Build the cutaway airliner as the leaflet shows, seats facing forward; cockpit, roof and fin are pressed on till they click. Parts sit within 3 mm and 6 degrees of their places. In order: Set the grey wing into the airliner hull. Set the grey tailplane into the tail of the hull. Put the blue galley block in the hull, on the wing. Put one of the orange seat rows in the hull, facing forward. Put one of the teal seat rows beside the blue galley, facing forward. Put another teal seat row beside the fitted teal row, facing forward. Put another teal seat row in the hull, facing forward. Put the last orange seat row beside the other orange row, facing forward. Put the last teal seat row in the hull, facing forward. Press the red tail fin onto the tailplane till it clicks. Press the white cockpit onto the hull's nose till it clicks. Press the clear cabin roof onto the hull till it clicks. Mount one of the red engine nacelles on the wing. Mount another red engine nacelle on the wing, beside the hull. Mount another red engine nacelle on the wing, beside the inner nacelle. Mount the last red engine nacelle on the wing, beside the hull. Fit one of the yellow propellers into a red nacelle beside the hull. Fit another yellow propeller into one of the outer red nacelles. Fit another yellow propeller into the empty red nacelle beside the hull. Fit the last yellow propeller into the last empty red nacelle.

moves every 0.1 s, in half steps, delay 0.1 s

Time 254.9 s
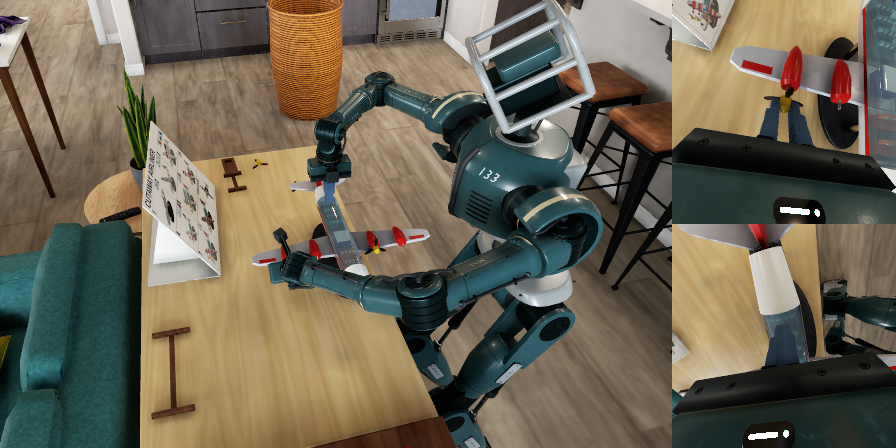C540 R495735557499600500597501524000e531683623 L471743495482570569597499526014e539683416

L504498489
L503494483
L501482488
L501474497
L499468503
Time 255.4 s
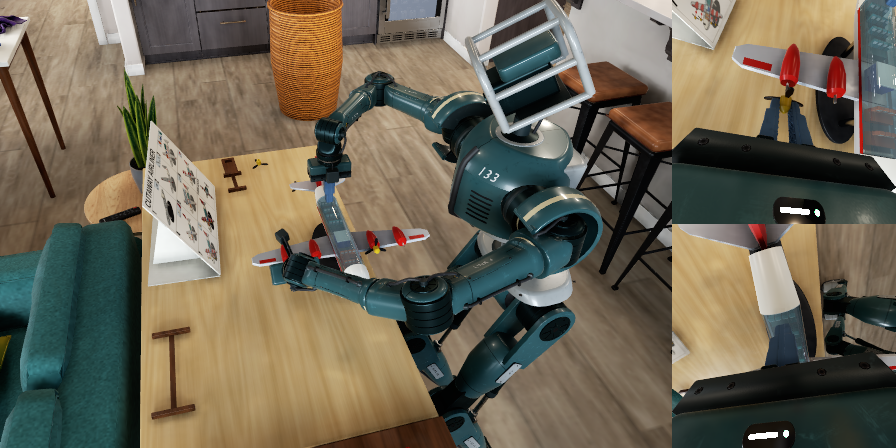C540 R495735557499600500597501524000e531683623 L473740493482570570597499526014e540682413

L498472501
L498478501
L498490501
L498498501
hold
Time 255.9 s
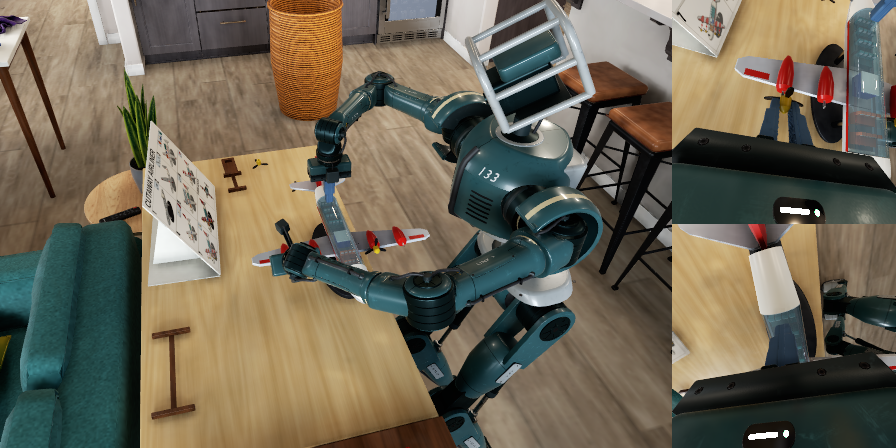C540 R495735557499600500597501524000e531683623 L473735493482570570597499526014e541678412

L497502499
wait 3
L496514502498500501500
L495524503
L494534501
L494536501e496512509
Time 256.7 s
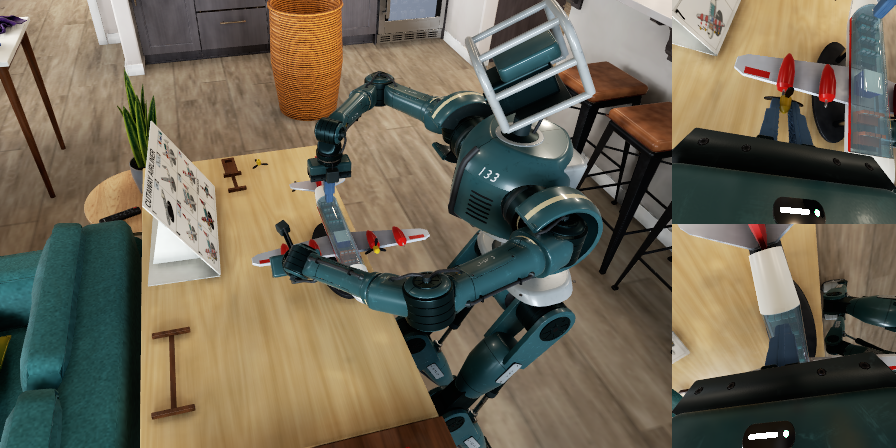C540 R495735557499600500597501524000e531683623 L473737493482570569597500526014e540679412

L496532502e498510505
L496522504
L495514507
L494506510
hold
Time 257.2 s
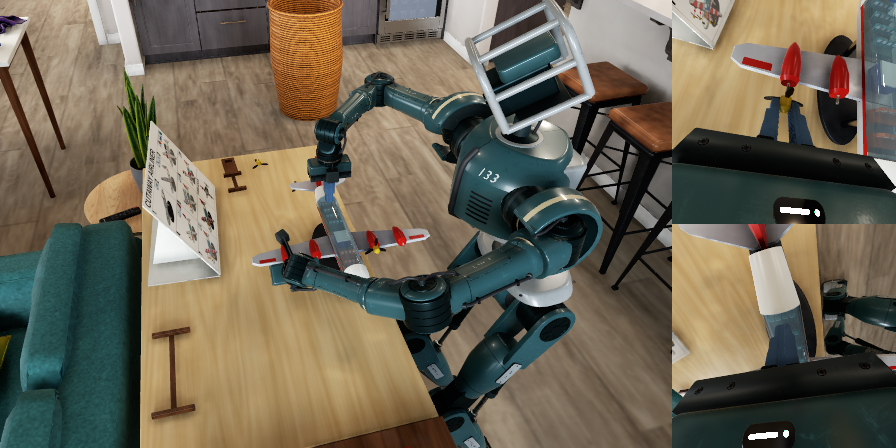C540 R495735557499600500597501524000e531683623 L472743493482570569597500526014e540683414

hold
hold
L496502502
L497502504
L498502505
hold
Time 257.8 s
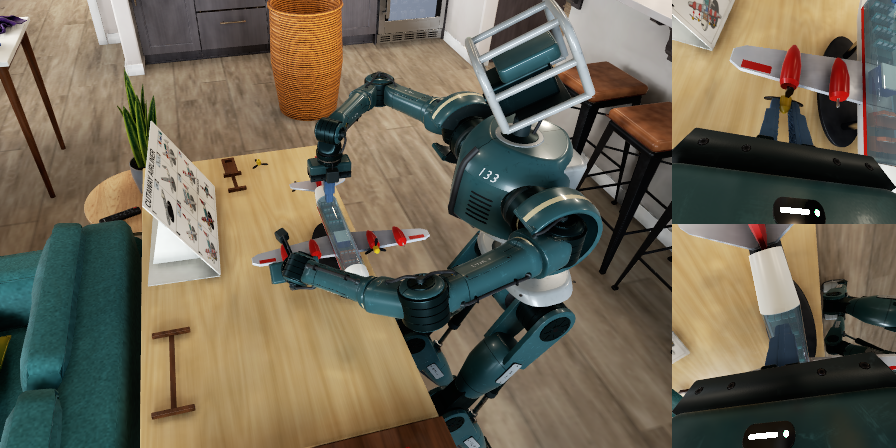C540 R495735557499600500597501524000e531683623 L472743495482570569597500526014e539683415

L496502504
hold
hold
L499504503
L497504504
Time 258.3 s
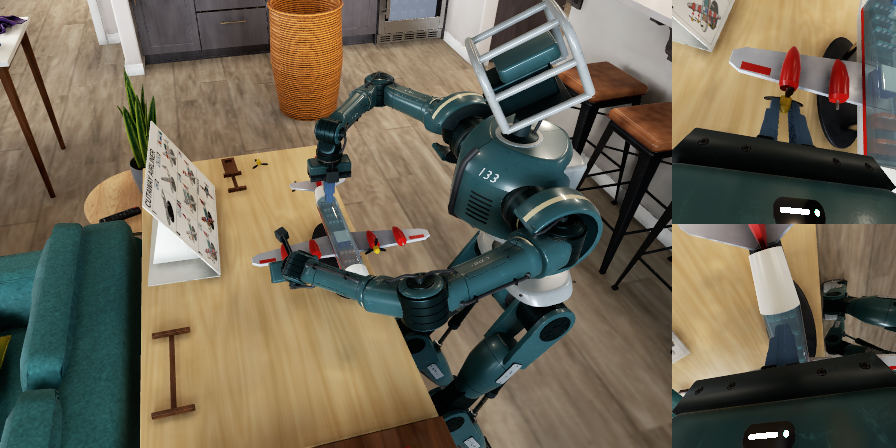C540 R495735557499600500597501524000e531683623 L472743495482570569597500526014e539683415

hold
L496504504
L495502507
L496502509
L495502512
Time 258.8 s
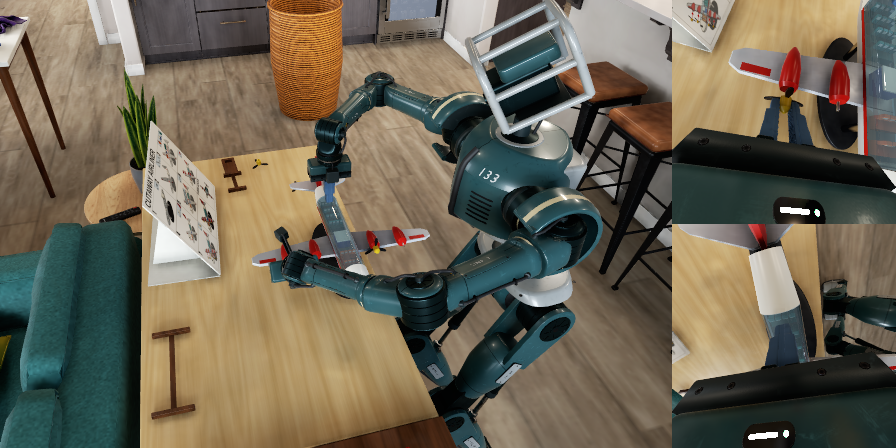C540 R495735557499600500597501524000e531683623 L471743496482570569597500526014e539683416

L496502513
L496502513500500500500
hold
L496502511500500500500
hold
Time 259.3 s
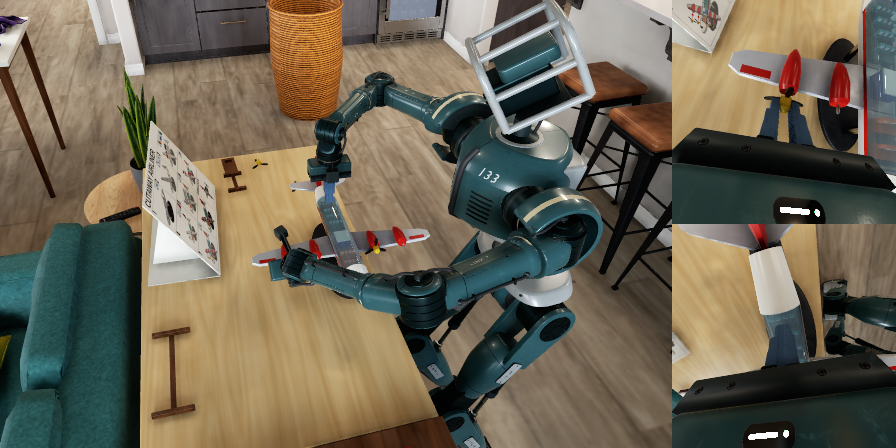C540 R495735557499600500597501524000e531683623 L471743497481570568597500526014e538683416

hold
L497502513
L496502518
L495502521
L495504521
L495504521
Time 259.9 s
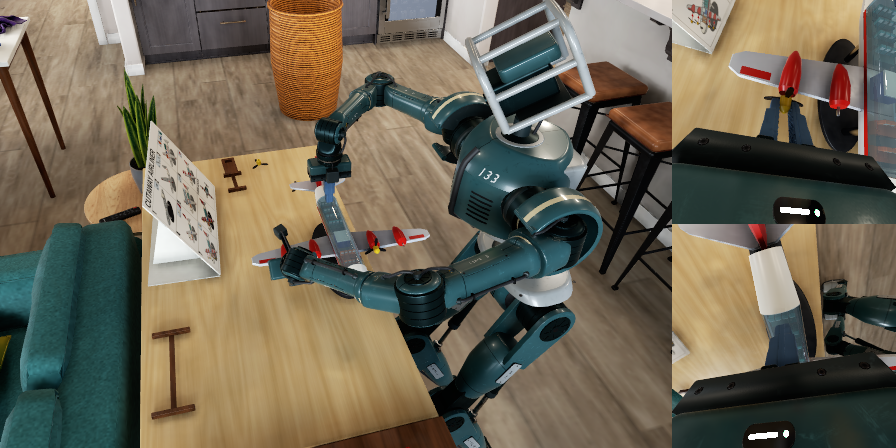C540 R495735557499600500597501524000e531683623 L471743497481571568596500526014e538682417

L497504520
L496502518
hold
hold
L498502510
L500502504
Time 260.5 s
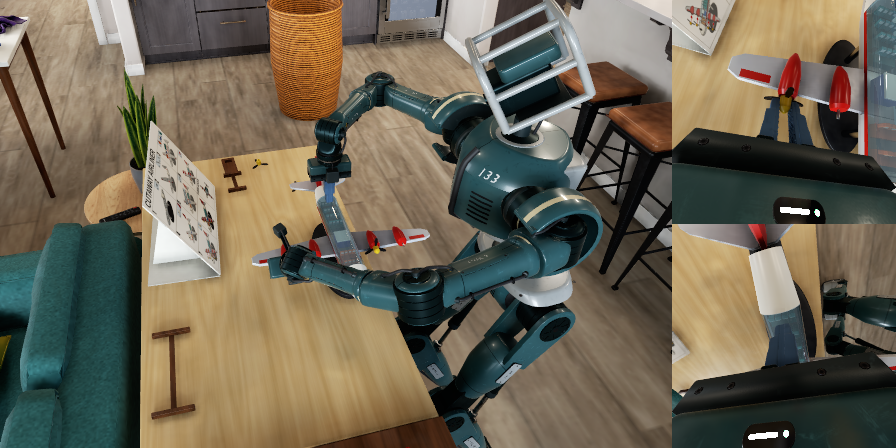C540 R495735557499600500597501524000e531683623 L470743498481571568596500526014e537683418

L500504500
L501504497
hold
L499502498
hold
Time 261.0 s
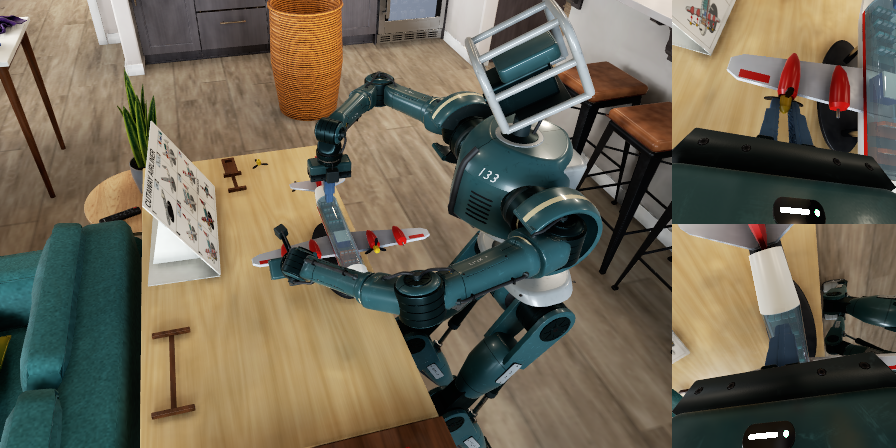C540 R495735557499600500597501524000e531683623 L471743498481570569596500526014e538683417

hold
hold
L498502501500500500511
hold
hold
hold
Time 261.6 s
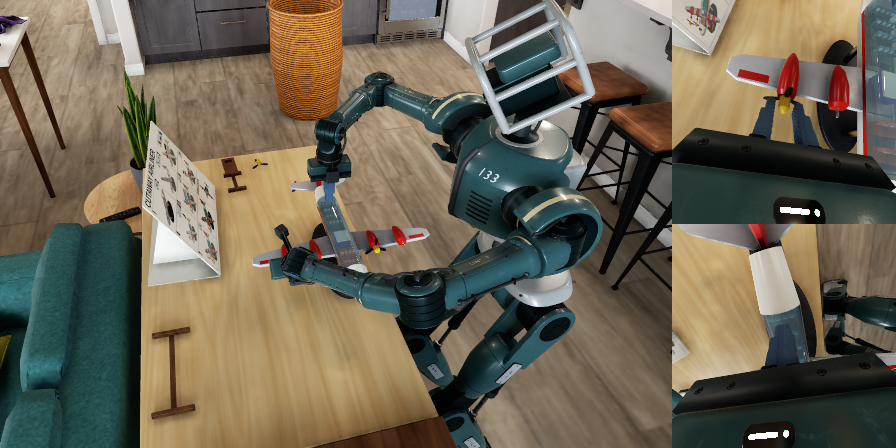C540 R495735557499600500597501524000e531683623 L471743498481570569597500526025e538683417

R500506500 L499492489
R500472500500500500500 L503472471
R500440500 L500468460494502505500e512462474
R502422499 L490480462483508520500e506462486
R502424499 L473500464470516533500e496464506
R500426500 L460510460459520543500
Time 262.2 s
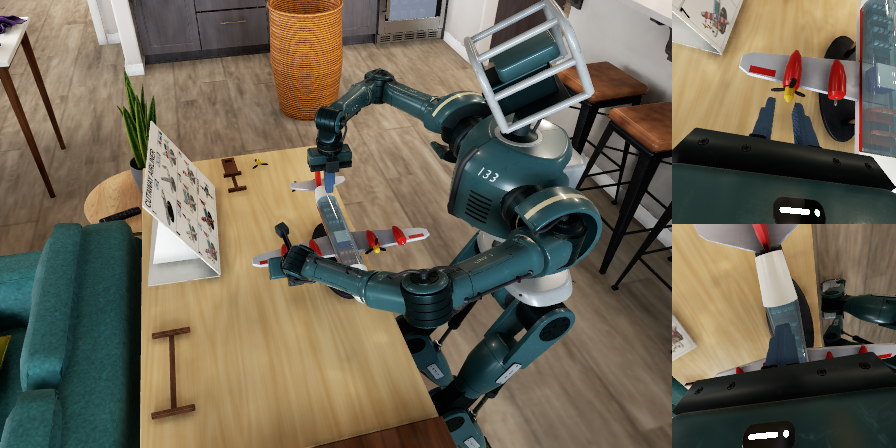C540 R495725557499600499597501524000e531680623 L471738491478573565597507524025e540677413

R500432500 L451508453450524548500
R500450500 L455508451447528545500
R500472500 L452506450442530541504
L452506450440530537500e488452542
R500500500 L454506449438528533500e487462545
